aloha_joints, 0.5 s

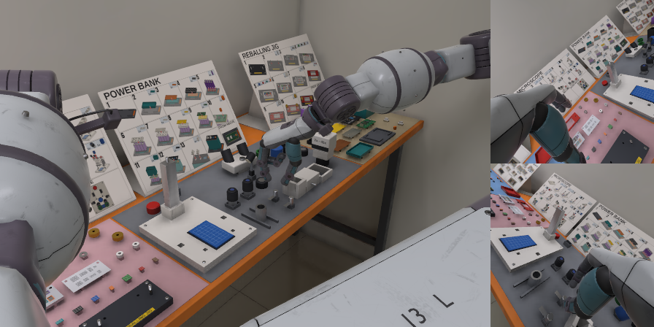R joints 101 52 -89 119 40 -58 59, 695 -100 73, 6 4 -100, 93 36 7, 11, tips 22 36 153, 23 80 155, 8 55 93. L joints 98 75 -65 107 79 -60 12, 726 419 224, 0 0 -100, -94 34 0, 119, tips 22 14 152, 30 -130 154, 6 -130 154. Torso joints 406. Base. Camera 129 645 608, 59 -66 -47, -75 -66 -2
[1.718, 1.316, -1.130, 1.862, 1.382, -1.042, 0.207, 1.00, 0.022, 0.014, 0.152, 0.030, -0.130, 0.154, 0.006, -0.130, 0.154, 1.765, 0.903, -1.549, 2.079, 0.692, -1.005, 1.026, 0.09, 0.022, 0.036, 0.153, 0.023, 0.080, 0.155, 0.008, 0.055, 0.093, 0.406, 0.000, 0.000, 0.000]

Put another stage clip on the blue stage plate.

[1.718, 1.316, -1.131, 1.863, 1.381, -1.043, 0.208, 1.00, 0.022, 0.014, 0.152, 0.030, -0.130, 0.154, 0.006, -0.130, 0.154, 1.749, 0.898, -1.552, 2.074, 0.667, -1.011, 1.038, 0.09, 0.021, 0.035, 0.153, 0.023, 0.081, 0.155, 0.008, 0.055, 0.093, 0.406, 0.000, 0.000, 0.000]
